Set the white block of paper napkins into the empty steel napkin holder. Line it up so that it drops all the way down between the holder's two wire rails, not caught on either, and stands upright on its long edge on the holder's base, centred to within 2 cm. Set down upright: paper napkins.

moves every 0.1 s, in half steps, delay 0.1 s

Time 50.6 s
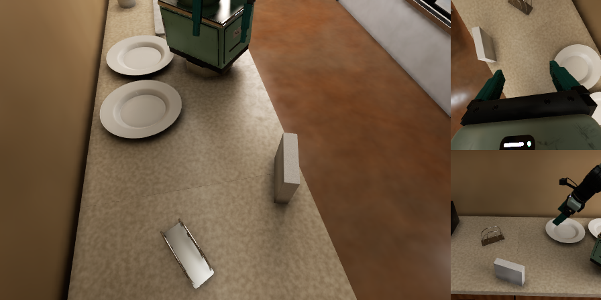C556 R499579376489586450401496514094e484470458

hold
R507504496
R520508486498500500500
R539518472496500499500
R559528458494500501500
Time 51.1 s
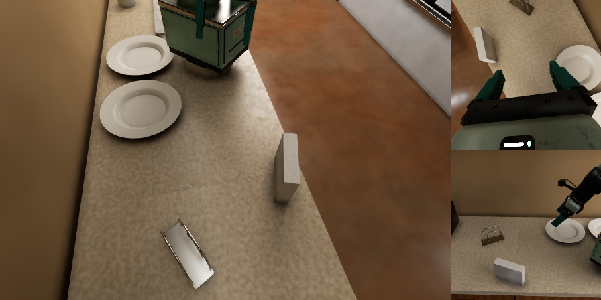C556 R502580374489586450401496514094e485470456

R571536451492498500500
R578538447490498500500
R579540445490498498500
R582544441490498498500
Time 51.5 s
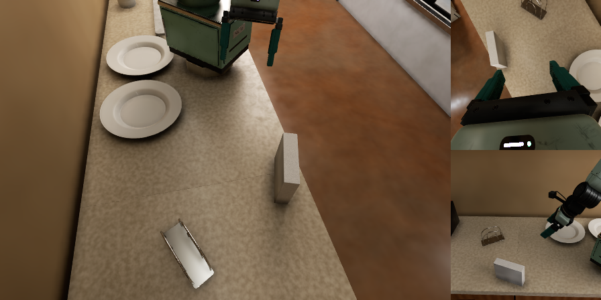C556 R517588364489583445401497514094e493474441

R575548442490498498500
R573550441490498500500
R567554442490500500500
R564560439490500500500
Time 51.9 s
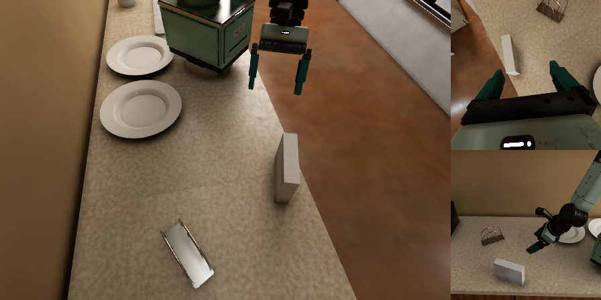C556 R532598352491579440401498513094e505483425

R553568441490498498500
R542572442490498498500
R530570450492498498500
R515560460
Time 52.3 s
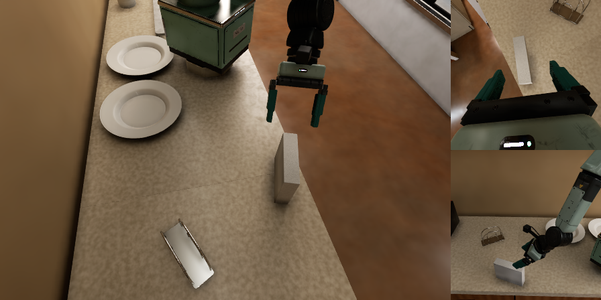C556 R543612340492575435401500513094e516497412

R504544474
R499526485498500501500
R499510494
hold
